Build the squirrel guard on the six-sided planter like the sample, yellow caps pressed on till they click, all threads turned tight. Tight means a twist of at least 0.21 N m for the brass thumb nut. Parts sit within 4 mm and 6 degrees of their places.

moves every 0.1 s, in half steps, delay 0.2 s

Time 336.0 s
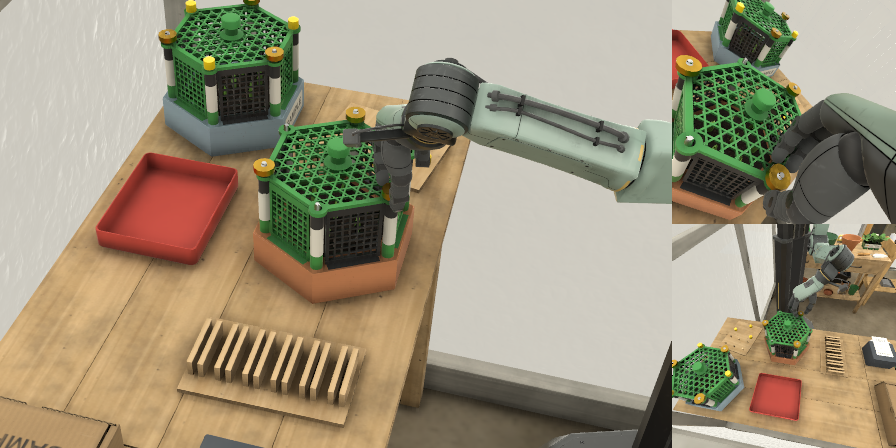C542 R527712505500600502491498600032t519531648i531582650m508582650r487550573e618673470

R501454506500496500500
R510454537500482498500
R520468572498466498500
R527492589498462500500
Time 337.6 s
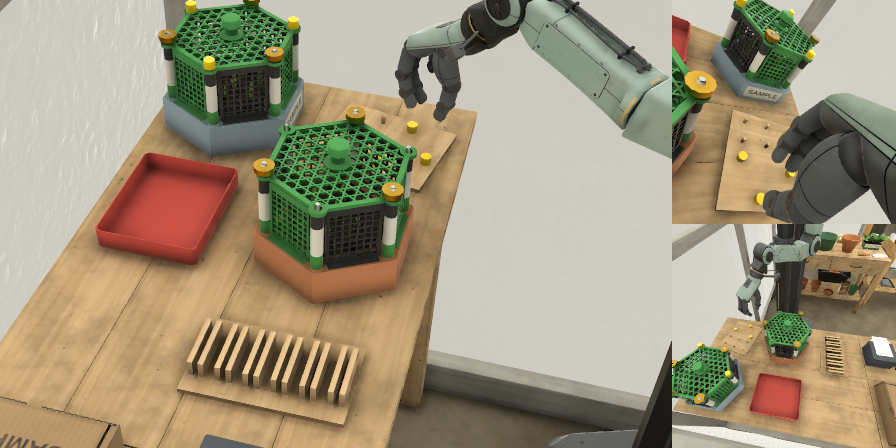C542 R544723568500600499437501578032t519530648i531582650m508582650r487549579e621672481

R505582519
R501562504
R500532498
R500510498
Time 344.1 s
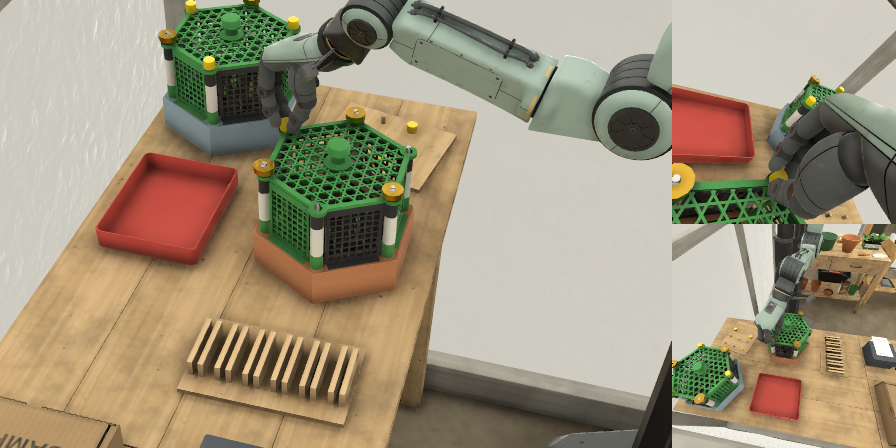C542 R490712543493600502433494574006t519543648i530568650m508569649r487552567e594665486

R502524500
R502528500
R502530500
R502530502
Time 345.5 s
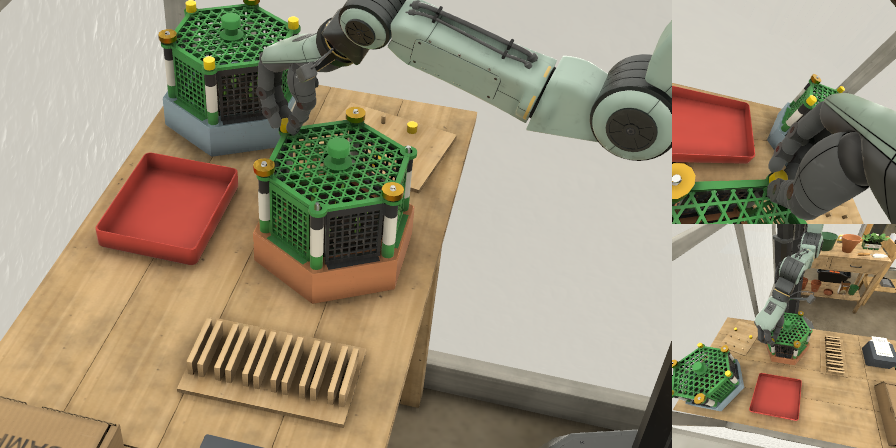C542 R489712543494600501433495574007t519542648i530568649m508569649r487552567e594665486

Rt502520493i499490497m500491496
Rt500507498i500497499m500497499
R502504500t500499500i499500500m499500500
Ri499501500m500501500
R502498500t500499500
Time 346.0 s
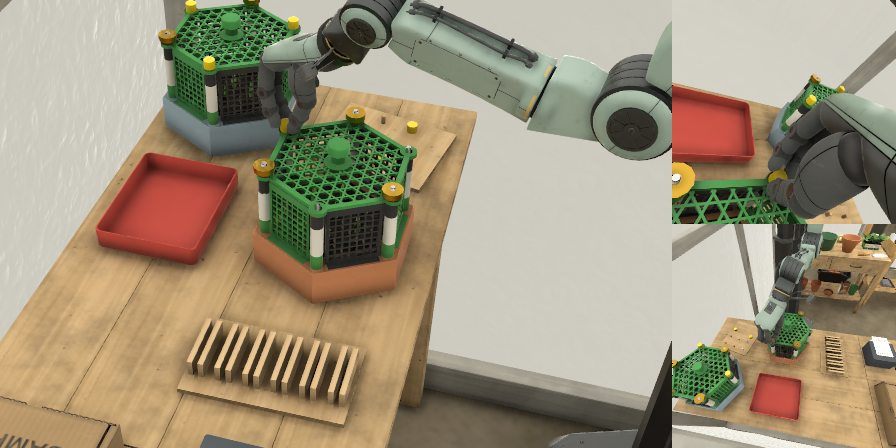C542 R490712543494600501433495574009t520542648i531569650m508570649r487552567e594665486

R502478502i500501500m500501500
R507456507t500497499i500502499m500502499
R530448532500500498500t500493500i500506499m500506500r500499504
R554460556i500507500m500507500r500498506
R569492572500502498500m500505501r500499506
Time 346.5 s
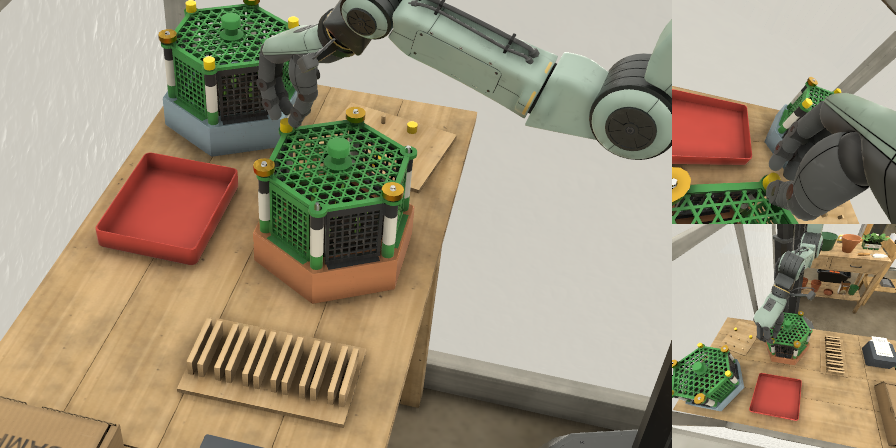C542 R490707543494600501433495574012t520540648i530571650m508572649r487552567e594665487

R574522579r500499507
R574536579500502498500i500501500r500499506
R576540577499502496500r500499505
R576538577
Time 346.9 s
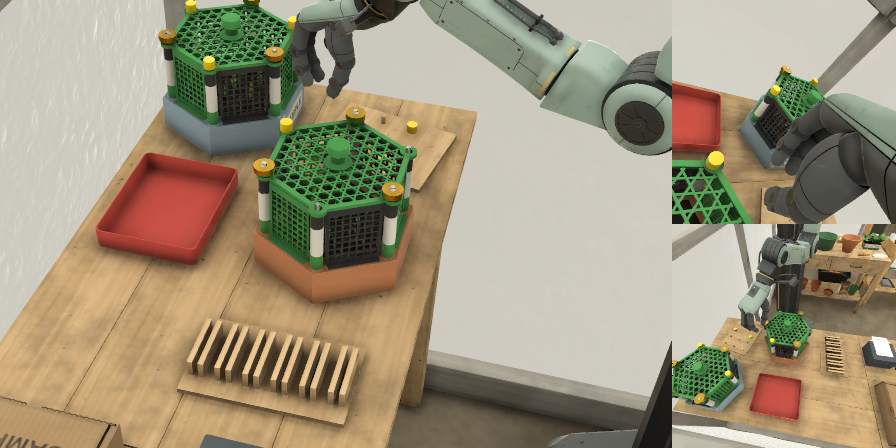C542 R504705558495600501433496574025t520534648i530578650m508578650r487550574e600666490

R576536579500502498500
R576538579
R573544575502502498500
R569554572501504496500
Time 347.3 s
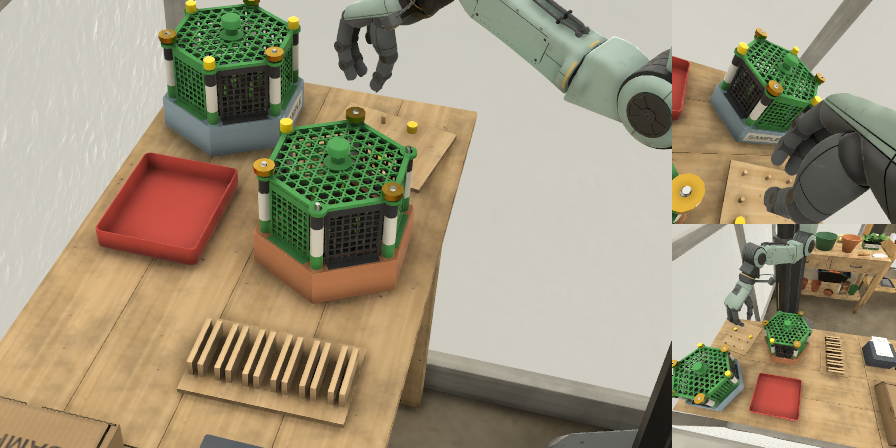C542 R521713575497600500434498575025t520534648i530578650m508578650r487549579e606667495

R561564565
R551580552
R539590538502502498500
R520578521
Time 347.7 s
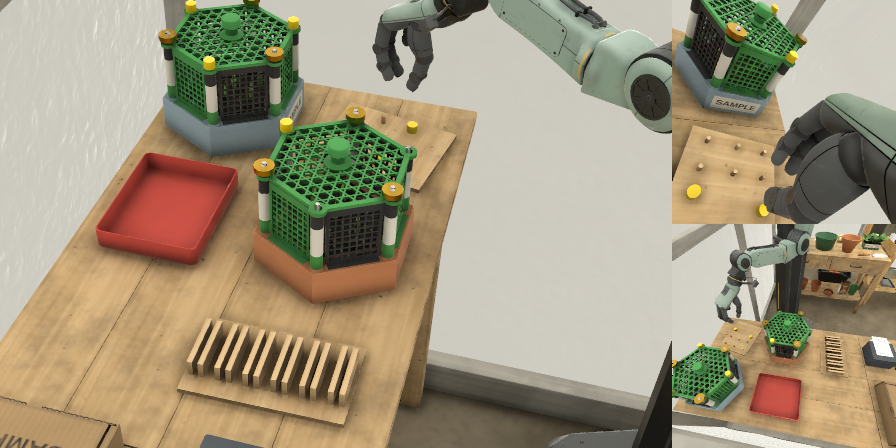C542 R537725591499600499435500576025t520534648i531578650m508578650r487549579e609666501

R505560507
R500532500
R499510496
hold
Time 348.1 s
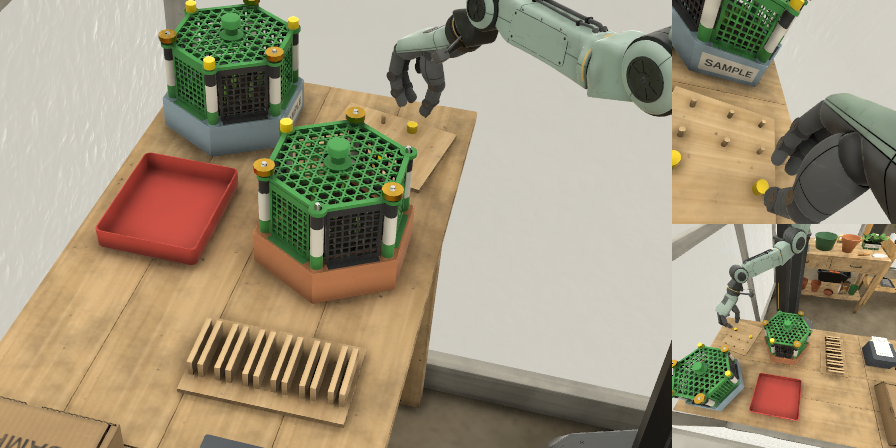C542 R542743597500600499436500577025t520534648i530578650m508578650r487549579e609664506

hold
hold
hold
R498514500
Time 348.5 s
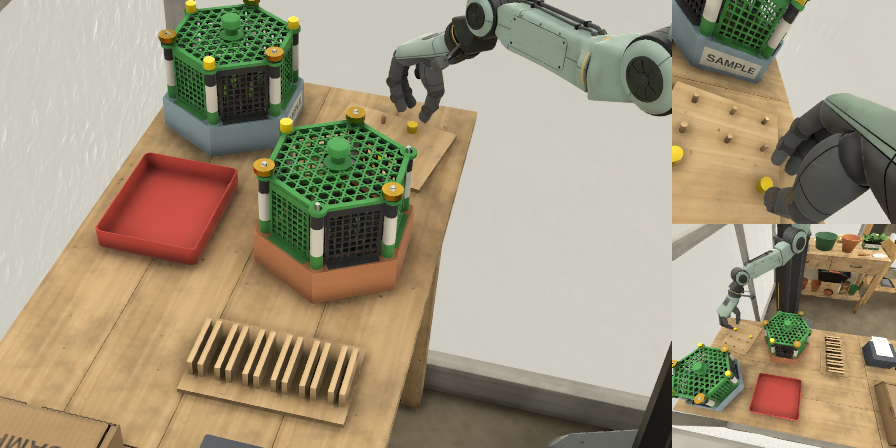C542 R542744597500600500436500577025t520534648i530578650m508578650r487549579e609664506

R498528500
R498534500
R500530500
R500518500
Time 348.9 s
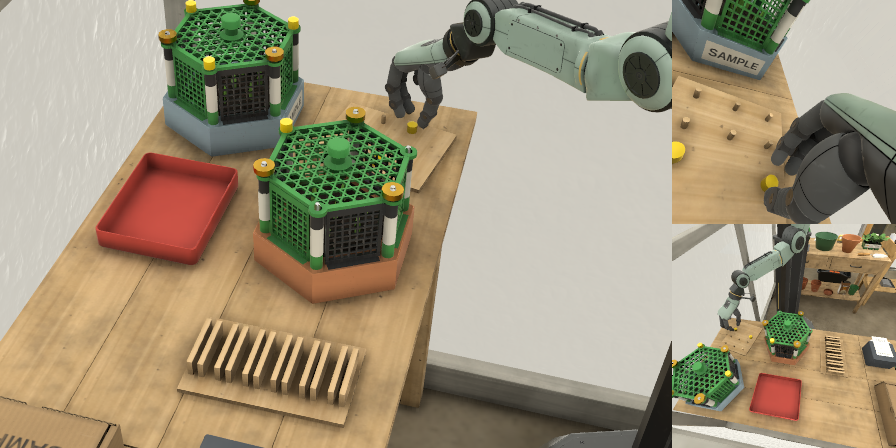C542 R542748597500600500436500577025t520534648i530578650m508578650r487549579e608663507

hold
hold
hold
Rt500501500m500498500
Rt500504500i500496500m500495500
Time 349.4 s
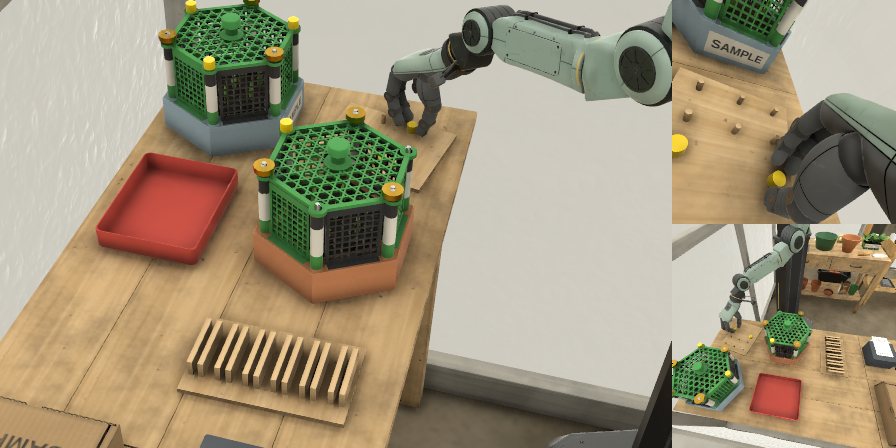C542 R542751597500600500436500577025t520534648i530578650m508578650r487549579e607663509

Rm500495500
Rt500504500i500496500m500495500
Rt500503500i500496500m500495500
Rt500503500i500496500m500495500
Rt500503500i500496500m500495500
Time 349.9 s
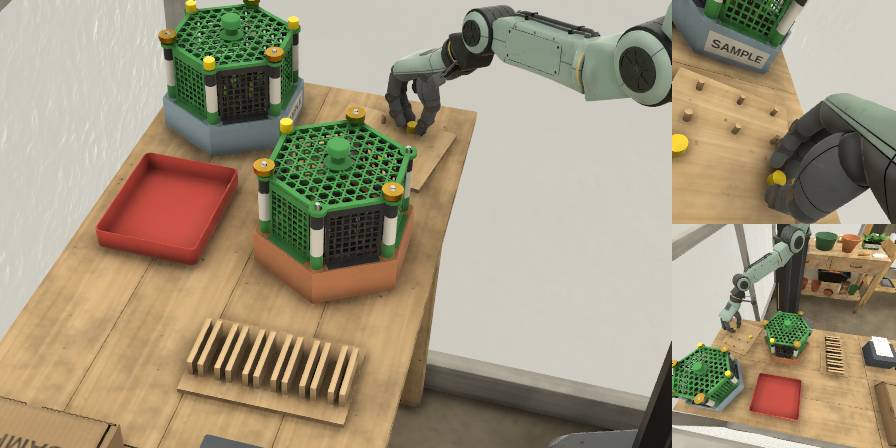C542 R542751597500600500436500577016t520538648i531574650m508572650r487549579e607663509

Rt500499500i500496500m500499499
Ri500496500m500500499
Rt500501500i500499500m500499499
Rt500510498i499498499m500495499r500500499
